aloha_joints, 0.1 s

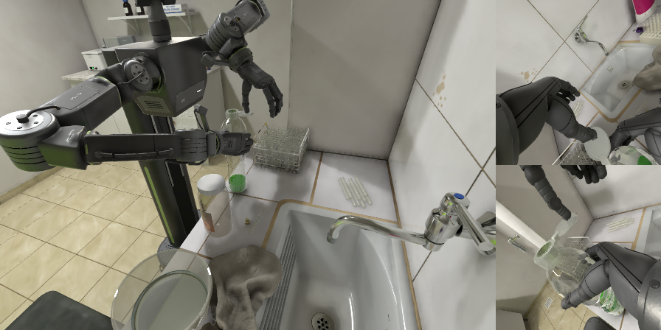R joints 23 85 -38 124 144 -40 13, 370 -177 1082, -42 85 -31, 90 35 -24, 76, tips 9 -4 105, 18 85 105, 4 84 106, -9 88 102, -24 88 86. L joints 119 -9 -99 85 79 -72 85, 463 -201 1173, 6 -2 -100, -96 26 -7, 67, tips 13 1 104, 18 -79 105, 3 -79 105, -10 -79 102, -24 -80 90. Torso joints 778. Camera 647 -743 1396, -32 76 -56, 93 35 -6
[2.079, -0.163, -1.724, 1.489, 1.375, -1.262, 1.488, 0.83, 0.013, 0.001, 0.104, 0.018, -0.079, 0.105, 0.003, -0.079, 0.105, -0.010, -0.079, 0.102, -0.024, -0.080, 0.090, 0.398, 1.487, -0.662, 2.159, 2.505, -0.699, 0.227, 0.94, 0.009, -0.004, 0.105, 0.018, 0.085, 0.105, 0.004, 0.084, 0.106, -0.009, 0.088, 0.102, -0.024, 0.088, 0.086, 0.778]

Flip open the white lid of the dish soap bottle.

[2.081, -0.162, -1.725, 1.493, 1.370, -1.261, 1.491, 0.81, 0.011, -0.002, 0.104, 0.018, -0.079, 0.105, 0.003, -0.079, 0.105, -0.010, -0.079, 0.102, -0.024, -0.080, 0.090, 0.396, 1.488, -0.662, 2.160, 2.509, -0.695, 0.218, 0.77, 0.009, 0.006, 0.106, 0.018, 0.079, 0.106, 0.004, 0.081, 0.106, -0.009, 0.085, 0.103, -0.024, 0.088, 0.085, 0.778]
